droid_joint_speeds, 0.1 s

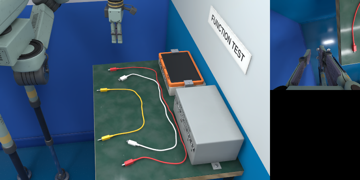R joints -100 112 61 109 59 107 -22, 528 244 64, 0 0 -100, 3 -100 0, 25. Torso joints 619. Base. Camera 717 -809 685, -8 75 -66, 99 10 0

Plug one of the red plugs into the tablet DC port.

[-0.04, 0.02, 0.01, 0.00, -0.01, -0.02, -0.67, 0.81, -0.003, 0.000, 0.000, 0.00]
